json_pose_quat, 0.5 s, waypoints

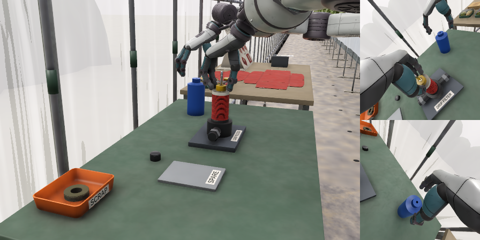R 911 -193 939, 0 0 -100, 87 50 -1, 98, tips 21 -2 153, 30 117 155, 6 117 154. L 761 58 945, -1 0 -100, -95 30 1, 40, tips 21 -28 153, 34 -88 154, 9 -88 154. Base. Camera 556 1124 1171, 29 -91 -31, -95 -31 1
{"right": {"position": [0.911, -0.193, 0.939], "rotation": [0.001, -0.502, -0.865, 0.003], "gripper": 0.098, "thumb": [0.021, -0.002, 0.153], "index": [0.030, 0.117, 0.155], "middle": [0.006, 0.117, 0.154]}, "left": {"position": [0.761, 0.058, 0.945], "rotation": [0.007, 0.592, -0.806, -0.003], "gripper": 0.040, "thumb": [0.021, -0.028, 0.153], "index": [0.034, -0.088, 0.154], "middle": [0.009, -0.088, 0.154]}, "base": [0.000, 0.000, 0.000]}

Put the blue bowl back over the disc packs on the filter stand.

{"right": {"position": [0.911, -0.193, 0.938], "thumb": [0.021, -0.001, 0.153]}, "left": {"position": [0.761, 0.057, 0.946], "rotation": [-0.001, 0.906, -0.422, -0.003], "thumb": [0.021, -0.028, 0.154], "middle": [0.010, -0.088, 0.154]}}
